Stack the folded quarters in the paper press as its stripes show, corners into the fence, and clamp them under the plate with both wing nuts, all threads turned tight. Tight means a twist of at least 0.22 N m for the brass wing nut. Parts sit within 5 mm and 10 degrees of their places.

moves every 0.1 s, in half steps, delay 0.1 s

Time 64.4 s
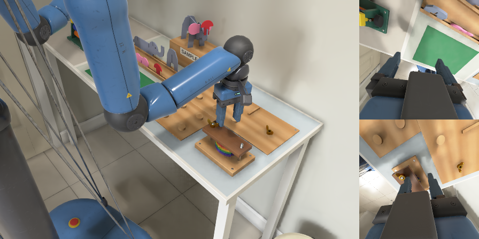C540 R538657436500600500591500541045e471613394 L422645553500600500581500442094e391607483

R475500477
R468500494
R464500508
R467500526
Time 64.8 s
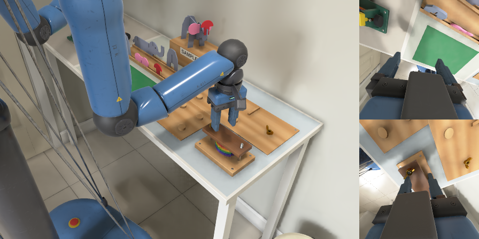C540 R532657432501600500591499541045e466613391 L422645553500600500581500442094e391607483

R474500539
R486500545
R498500544
R514500535
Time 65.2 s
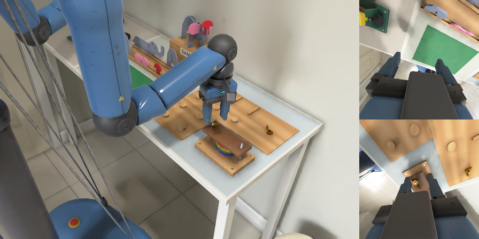C540 R528657441501600500591499541045e467613392 L421645553500600500581500442094e391607482

R525500523
R532500504
R535498486
R533500470
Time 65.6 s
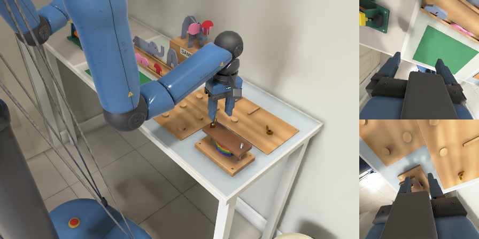C540 R533657444500600500591500541046e471613395 L421645553500600500581500442094e391607483

R526500461
R514500455
R498500456
R482500467
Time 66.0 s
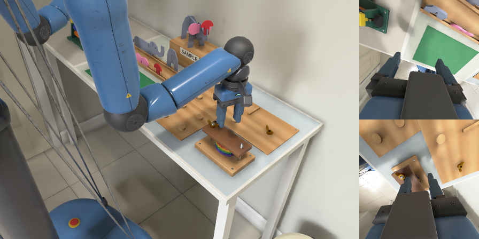C540 R538657435500600500591500541045e471613394 L422645553500600500581500442094e391607483

R473500479
R466500498
R465500514
R467500528
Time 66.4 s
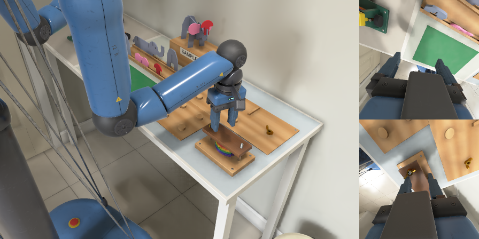C540 R532657433501600500591499541045e466613390 L422645553500600500581500442094e391607483

R474500537
R485500529
hold
R500500502
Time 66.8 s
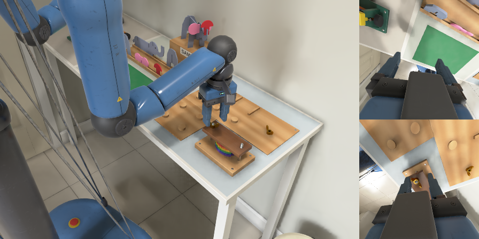C540 R528657438501600500591499541045e465613390 L421645553500600500581500442094e391607482

hold
R500496498
R502484500
R510474501500500500484
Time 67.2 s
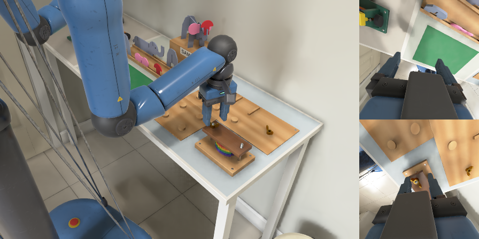C540 R528656438500600500591500541045e465613390 L421645553500600500581500442094e391607483

R542476508500502500500
R577486514500504500500
R601498519500504500500
R609512519500504500500
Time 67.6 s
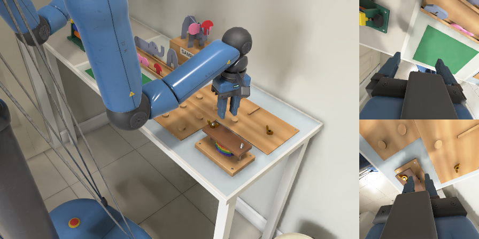C540 R543653441500600500592500539029e477612398 L421645553500600500581500442094e391607483

R603532517500504500500
R597546517500506500500
R591550517500506498500
R581548514500504498500
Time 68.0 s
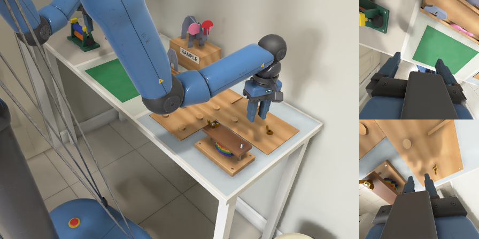C540 R562660445499600500593501536029e491608405 L422645553500600500581500442094e391607483

R559536511
R536522508500502498500
R516510503
R504502500
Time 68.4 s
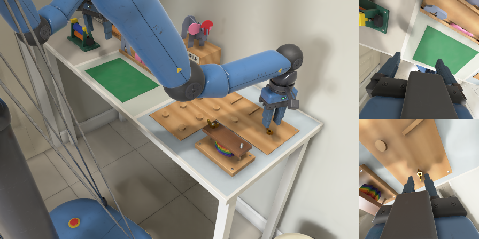C540 R574667447500600500594500534029e503603410 L422645553500600500581500442094e391607482

hold
hold
R498512500
R498524500502500500500
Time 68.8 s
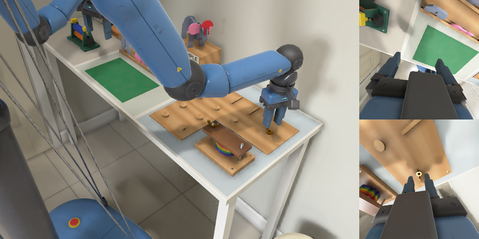C540 R574668447500600500594500534029e503603410 L421645553500600500581500442094e391607482

R498530500
R498530500
R498526500
R500520500500500500484
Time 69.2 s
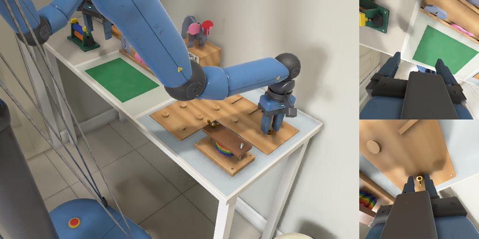C540 R574674447500600501594500534029e503603410 L421645553500600500581500442094e391607483

R500510500
hold
R500500500
hold
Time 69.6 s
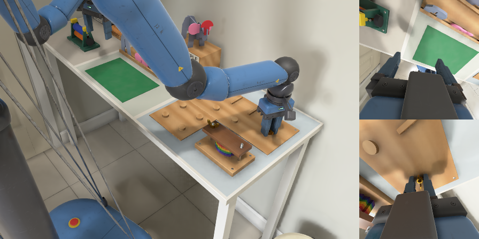C540 R574677447500600501594500534015e504602410 L421645553500600500581500442094e391607483

hold
R500496500
R500482500
R498462496500496500500
R483442481500478500500
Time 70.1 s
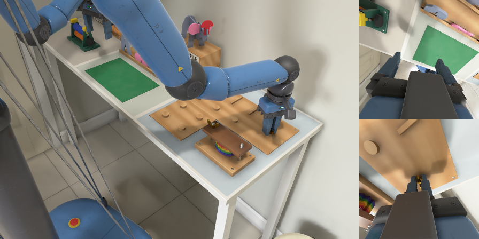C540 R574675447500600501594500534015e504603410 L422645553500600500581500442094e391607483

R464428460500458500500
R445426441500438500500
R432434425498422500500
R426448418498414500500
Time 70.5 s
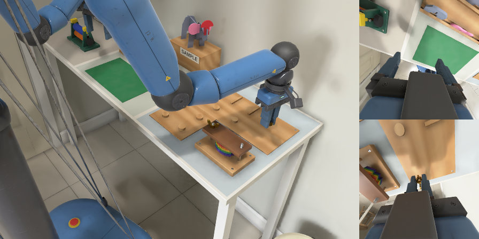C540 R567660439501600501580499560015e494607404 L422645553500600500581500442094e391607483

R426462416500414500500
R428480419500420500500
R434498429498430500500
R455512450498454502500
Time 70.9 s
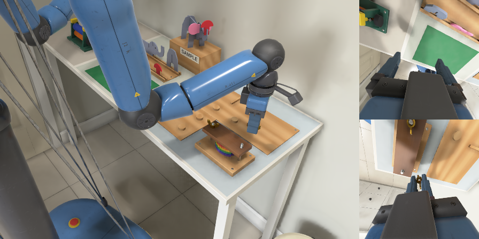C540 R549652419501600501523498597015e473613393 L421645553500600500581500442094e391607483

R477520473498476502500
R491516488
hold
hold
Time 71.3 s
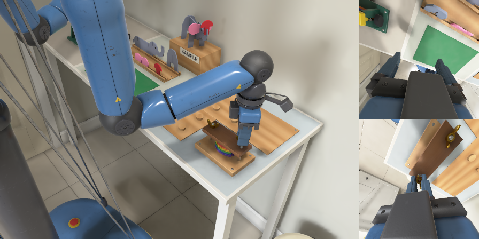C540 R544655414500600501506499600015e469613392 L421645553500600500581500442094e391607483

hold
R498504502
R498510502498498500500
R500512500
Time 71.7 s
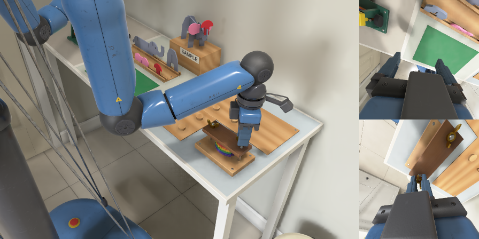C540 R544655414500600500506500600015e469613392 L421645553500600500581500442094e391607483

R502512500500500500500
R500512500
R498510500500500500530
hold
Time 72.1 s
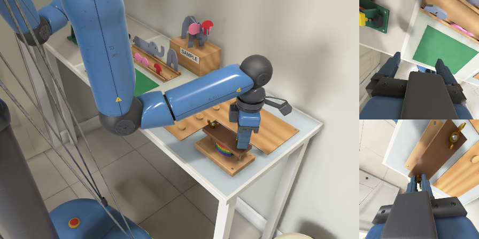C540 R544658414500600500506500600015e469613392 L421645553500600500581500442094e391607483

hold
R500500500
hold
hold
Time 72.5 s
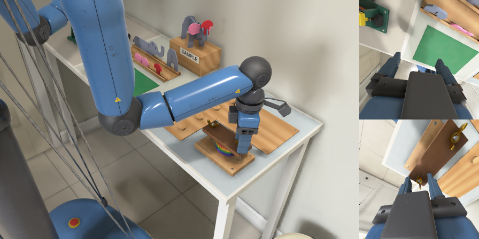C540 R544659414500600500505500600045e469613391 L421645553500600500581500442094e391607483

hold
hold
R502488508502500500500
R501480516
R483486519
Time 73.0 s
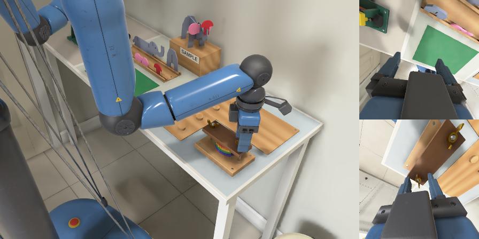C540 R545657415500600500505500600045e469613392 L421645553500600500581500442094e391607483

R465496518
R467500522
R481498529
R499500530
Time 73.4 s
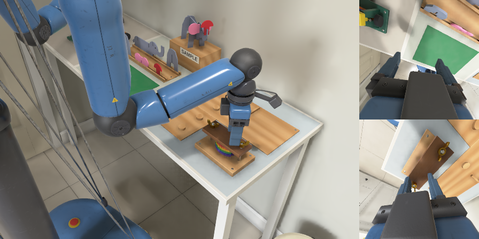C540 R538656421500600500506500600046e466613391 L421645553500600500581500442094e391607483

R517500529
R535500522
R545500514
R548500500
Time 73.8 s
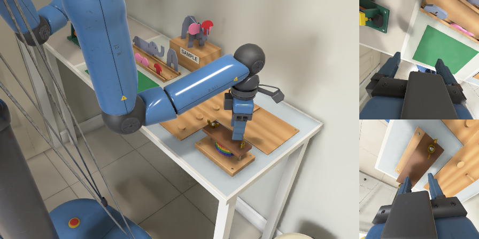C540 R543656425500600500506500600045e471613393 L421645553500600500581500442094e391607482

R545500486
R531500474
R516500469
R496500468
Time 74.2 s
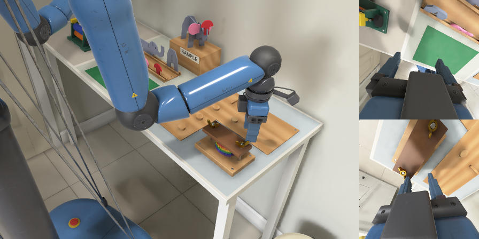C540 R551656422500600501505499600045e477612395 L422645553500600500581500442094e391607483

R481500471
R467500478
R455500488
R450500500
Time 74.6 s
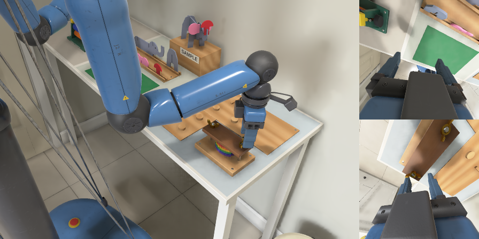C540 R547656417501600501505499600045e473613393 L422645553500600500581500442094e391607483

R453500514
R469500526
R486500531
R504500532
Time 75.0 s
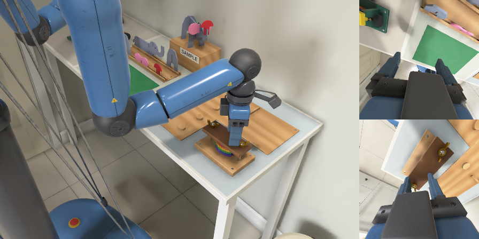C540 R539656420501600500505500600046e466613391 L421645553500600500581500442094e391607483

R521500529
R537500520
R545498510
R548498498
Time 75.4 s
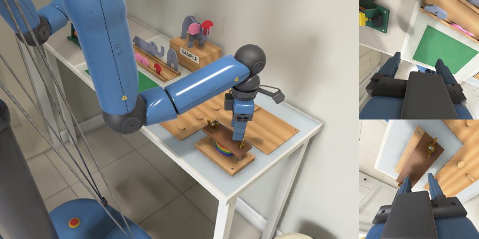C540 R543656425500600500506500600045e471613393 L421645553500600500581500442094e391607482

R543500486
R529502475
R512500467
R494500466
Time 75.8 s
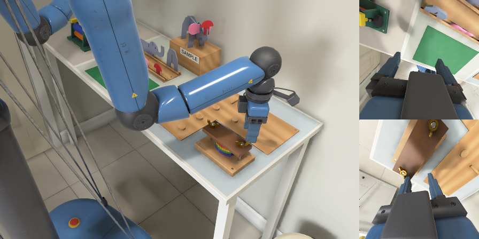C540 R551657422500600501505499600045e477612395 L422645553500600500581500442094e391607483

R479500471
R463500480
R454500492
R450500504
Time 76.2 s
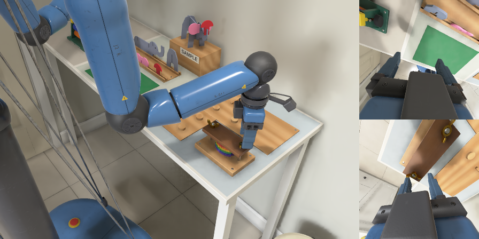C540 R545657417501600501505499600045e470613392 L422645553500600500581500442094e391607483

R457500516
R471500525
R488500533
R510500532
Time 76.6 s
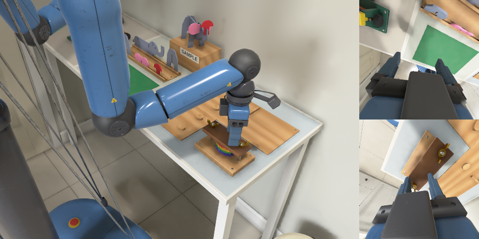C540 R538657421500600500505500600046e466613391 L421645553500600500581500442094e391607482

R525500529
R539500518
R546500506
R548498494
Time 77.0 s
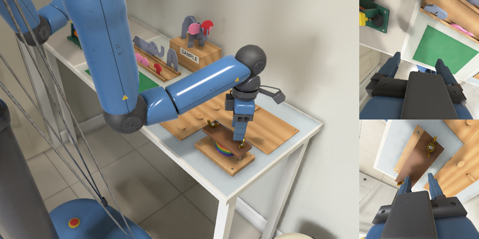C540 R544657425500600500506500600045e471613393 L421645553500600500581500442094e391607482

R541500482
R525500473
R508500468
R490500468
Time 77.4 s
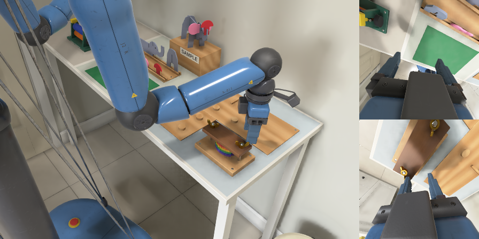C540 R551657421500600501505499600045e477612395 L422645553500600500581500442094e391607483

R475500473
R461500482
R452500494
R450500506
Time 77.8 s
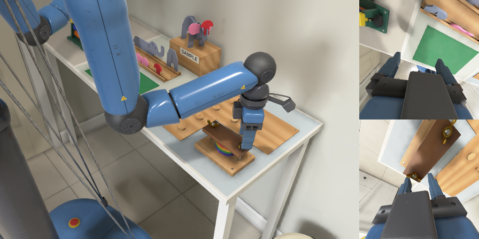C540 R546657417501600501505499600045e472613392 L422645553500600500581500442094e391607483

R459500518
R475500527
R492500532
R512500531
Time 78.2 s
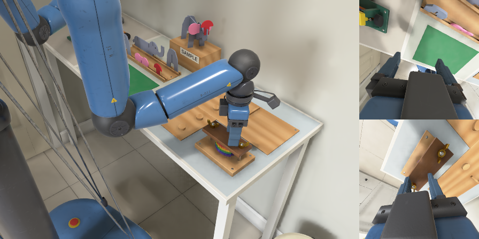C540 R538657421501600500505500600046e466613390 L421645553500600500581500442094e391607482

R529500527
R541500516
R546500504
R548500492
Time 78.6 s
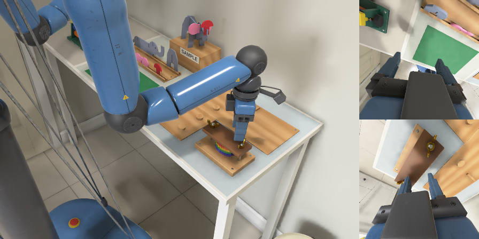C540 R546657425500600500506500600045e474613394 L421645553500600500581500442094e391607482

R539500480
R523500471
R504500468
R484500469
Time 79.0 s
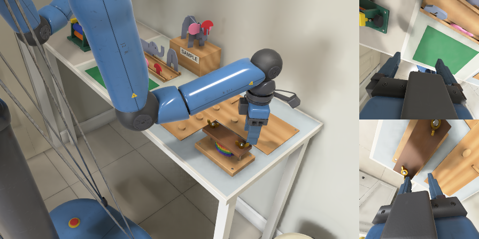C540 R551657420500600501505499600045e477612394 L422645553500600500581500442094e391607483

R471500473
R459500486
R454500494
R466500500
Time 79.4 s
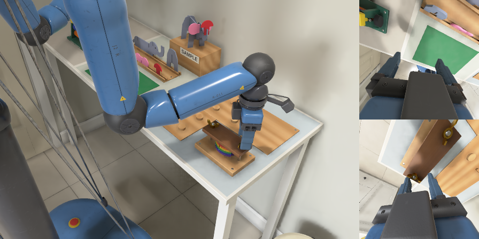C540 R544658417500600501505499600045e469613392 L422645553500600500581500442094e391607483

hold
hold
R502500500
hold
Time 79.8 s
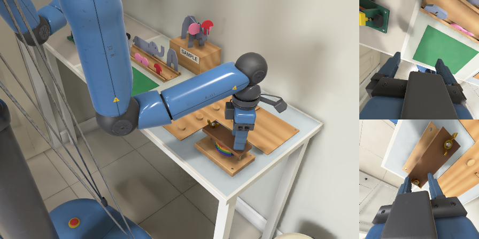C540 R542657417500600500505500600045e468613391 L421645553500600500581500442094e391607483

hold
R504504494
R507508490
R509510488500498500500
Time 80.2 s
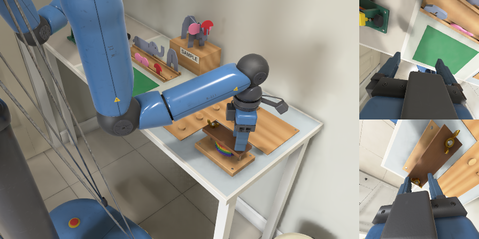C540 R543658416500600500505500600045e468613391 L421645553500600500581500442094e391607483

R509510490500498500468
R506504494
R502500498
hold
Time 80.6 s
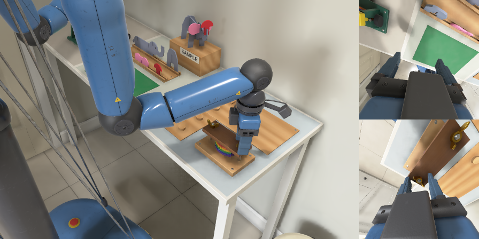C540 R545660414500600501504499600044e469613391 L422645553500600500581500442094e391607483

hold
hold
R500500500500502500500
R500500500500512500500
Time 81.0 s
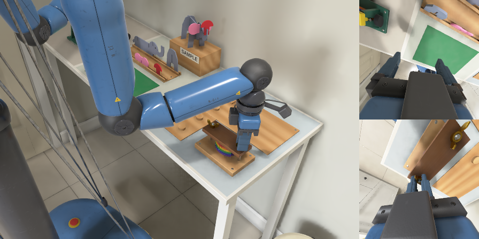C540 R545660414500600500505500600015e469613391 L421645553500600500581500442094e391607483

R500500500500528500500
R500500500500554500500
R500500500500576500500
R500500500500580500500
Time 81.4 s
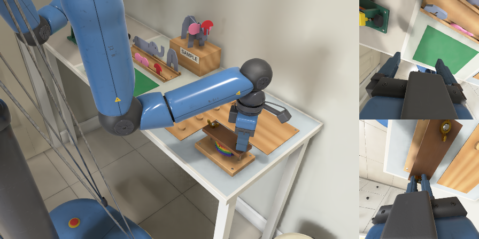C540 R545660414500600500535500594015e469613391 L421645553500600500581500442094e391607483

R500500500500574500500
R500500500500568500500
R500500500500562500497
R500500500502548500500
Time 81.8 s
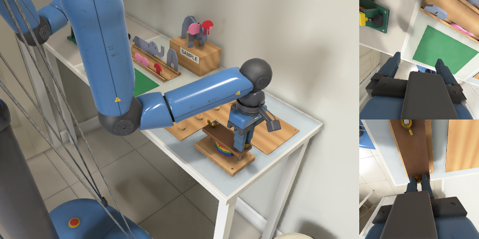C540 R545660414500600500581500558016e469613391 L421645553500600500581500442094e391607483

R500500500502536500500
R500500500500522502500
hold
hold
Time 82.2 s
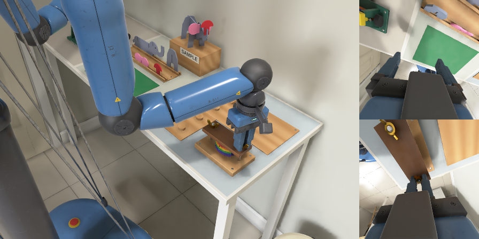C540 R545660414500600500589500545017e469613391 L421645553500600500581500442094e391607483

hold
hold
R500500500500504500517
hold
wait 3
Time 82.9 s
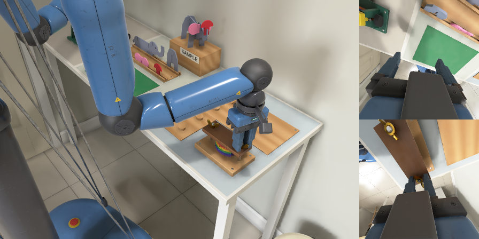C540 R545660414500600500590500544034e469613391 L421645553500600500581500442094e391607483

hold
R500490500
R500474500
R485466517
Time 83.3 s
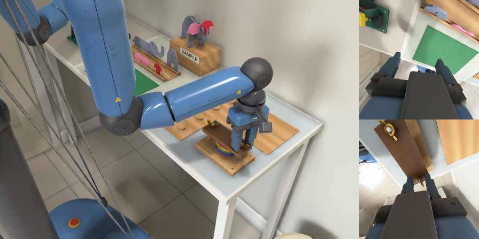C540 R545658414500600500590500543034e469613392 L421645553500600500581500442094e391607483

R456472550500498500500
R436484573500496500500
R428494584
R438504573502498500500
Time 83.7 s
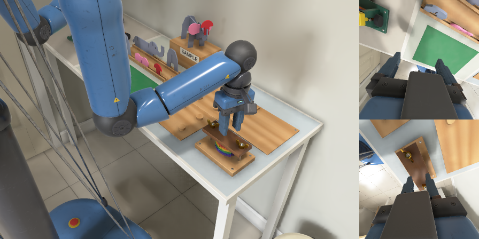C540 R534653426500600500589500545034e466613391 L421645553500600500581500442094e391607483

R458516548
R477526525502498502500
R493532510
R500524502500500500480
